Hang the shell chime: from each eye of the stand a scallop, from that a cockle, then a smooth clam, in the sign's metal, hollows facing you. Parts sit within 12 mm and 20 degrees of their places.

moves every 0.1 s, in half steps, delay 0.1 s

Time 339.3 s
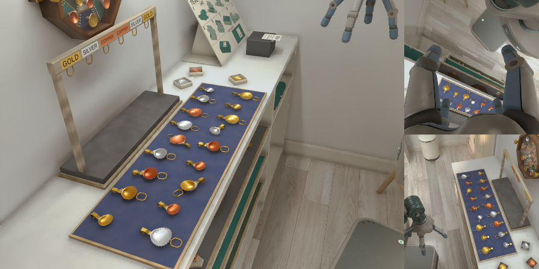C534 R610580492500600500440500420161t500407658i593500658m500593658r407500658e678524472

hold
B500500503
B500500511
B500500523
R499500498 B500500535
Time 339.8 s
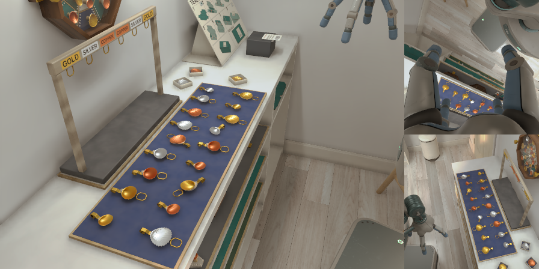C534 R608581491500600500441500419161t500407658i593500658m500593658r407500658e677524472

B500500545
B500500554
B500500561
B500500567
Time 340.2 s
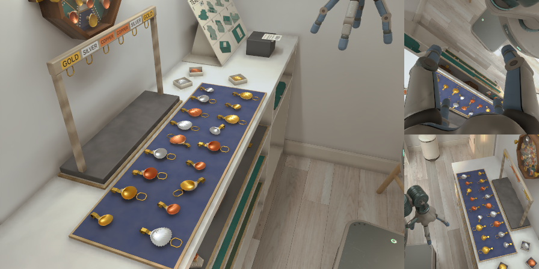C534 R599581480500600500454500411161t500407658i593500658m500593658r407500658e671524471

B500500572
R499498498 B500500576
B500500577
B500500577
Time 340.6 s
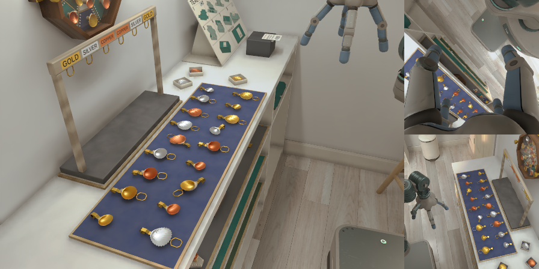C534 R589580461500600500475500403161t500407658i593500658m500593658r407500658e661524469

B500500575
B500500571
B500500566
B500500560
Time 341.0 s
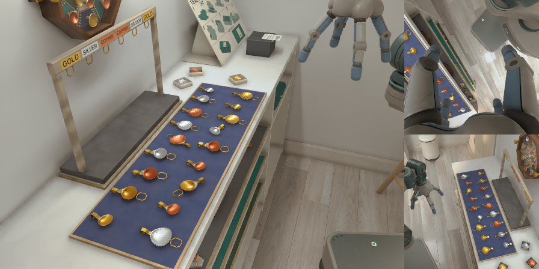C534 R584580440500600500497500400161t500407658i593500658m500593658r407500658e652524464

B500500552
B500500542
R501502502 B500500531
B500500520
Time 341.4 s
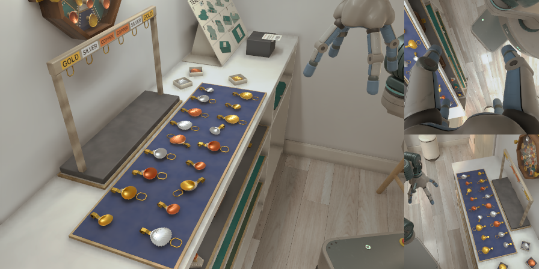C534 R583580424500600500513500401161t500407658i593500658m500593658r407500658e645524458

R500500503 B500500510
B505500502
B515500499
B528500499
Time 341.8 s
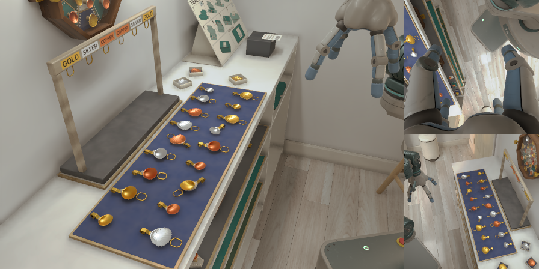C534 R582580423500600500515500401161t500407658i593500658m500593658r407500658e644524457

B540500500
B549500500
B556500500
B560500500
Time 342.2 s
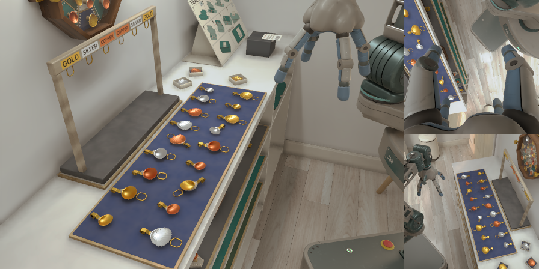C534 R559580420500600500515500401161t500407658i593500658m500593658r407500658e621524454

B560500500
B557500500
B552500501
B544500501
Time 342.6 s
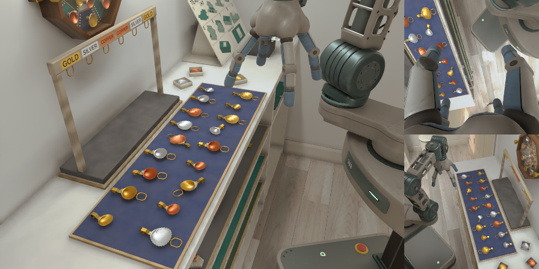C534 R534581416500600500515500401161t500407658i593500658m500593658r407500658e596524450

B533500500
B520500500
hold
hold
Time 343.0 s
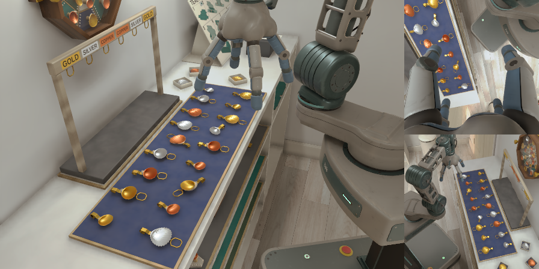C534 R524581414500600500515500401161t500407658i593500658m500593658r407500658e586524449

hold
hold
hold
hold
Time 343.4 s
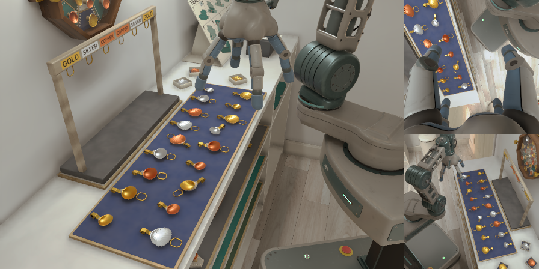C534 R525580414500600500515500401161t500407658i593500658m500593658r407500658e587524449

R500502514491518509500t500507500i493500500m500493500r507500500
R501506529483536517500t500512500i488500500m500488500r512500500
R503510547478556518500t500511500
R502518555476572514500t500511499i489500499m500489499r511500499
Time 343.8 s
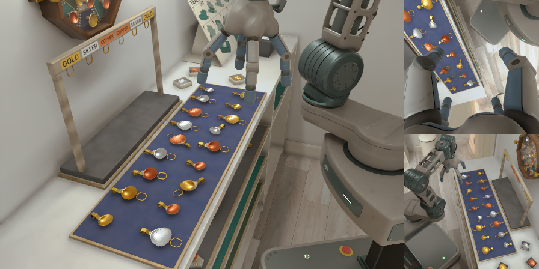C534 R525581418491599493497492400151t500416658i585500658m500585658r415500658e592525452

R500526559472582509500t500511500i489500500m500489500r511500500
R500530563472586505500t500511500i489500500m500489500r511500500
R500534563477590494500t500512500i488500500m500488500r512500500e534496500
R499536562482590485500t500511500i489500500m500489500r511500500
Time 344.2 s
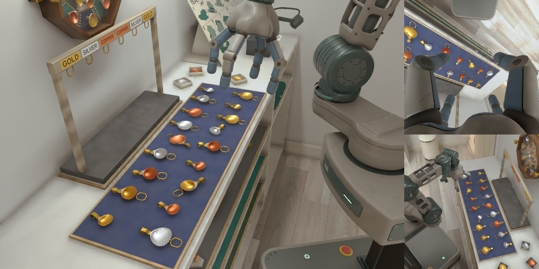C534 R524587431479596483442473423125t500429658i573500658m500573658r427500658e606526454

R497536563487588482500t500511500i489500500m500489500r511500500
R496538561487590482500t500512500i489500500m500489500r511500500
R498540560489590481500t500512500i489500500m500489500r511500500
R498540560490590482500t500512500i488500500m500488500r512500500
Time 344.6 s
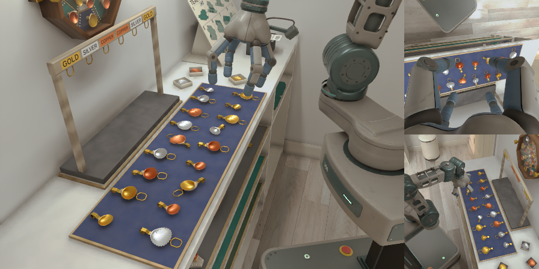C534 R523595444481597486404479480098t500443658i560500658m500560658r440500658e607525453

R498542557491590484500t500512500i488500500m500488500r512500500
R498542557494590485500t500512500i488500500m500488500r512500500
R498544557494590485500t500506500i488500500m500488500r512500500
R497544556495590486500t500506500i494500500m500494500r506500500
